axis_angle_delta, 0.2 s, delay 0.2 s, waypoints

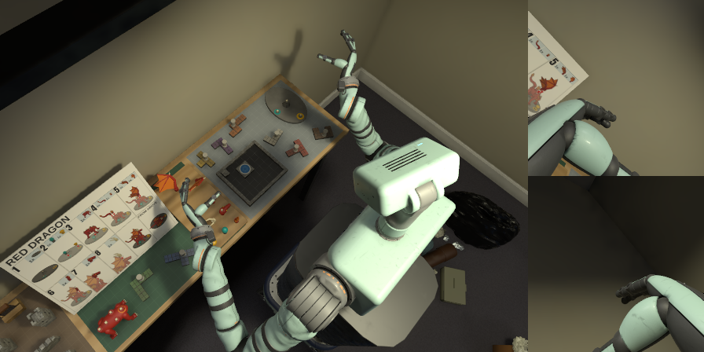R 498 -348 419, 100 -2 8, -5 -95 31, 81, tips 13 -10 103, 18 89 104, 3 90 105. L 481 206 266, 37 -92 11, -93 -36 3, 81, tips 13 10 103, 18 -89 104, 3 -89 105. Base. Camera 118 413 1265, 24 -33 -91, -72 -69 6

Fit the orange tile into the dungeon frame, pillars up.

right position: -0.1 0.0 0.1; rotation: -0.17 -0.98 0.04 0.2
left position: -0.1 0.0 0.0; rotation: -0.25 -0.97 0.02 0.1
base: 3.4 -1.3 0.4
